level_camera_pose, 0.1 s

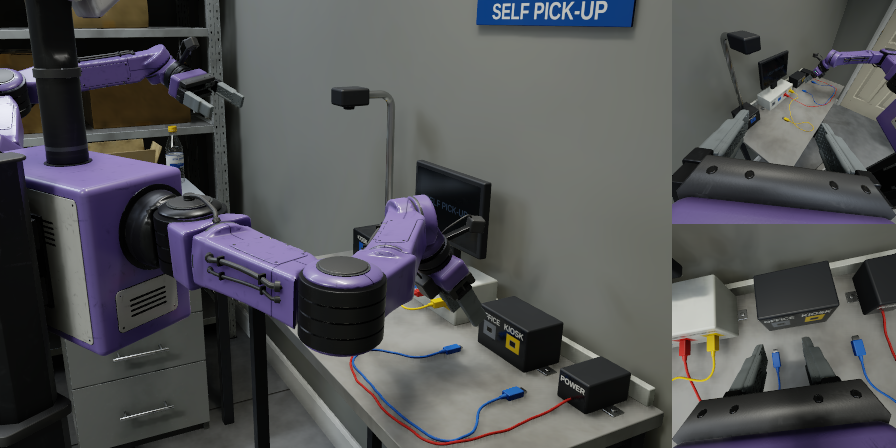R 220 471 1009, 51 82 26, 45 0 -89, 50. L -252 186 1471, 80 39 -45, -53 10 -84, 94. Camera 563, 0 30 95, 100 0 0
R555618502551582526545500411050 L437547618580539455447510416094

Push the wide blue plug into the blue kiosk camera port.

R563620483551583525544500410050
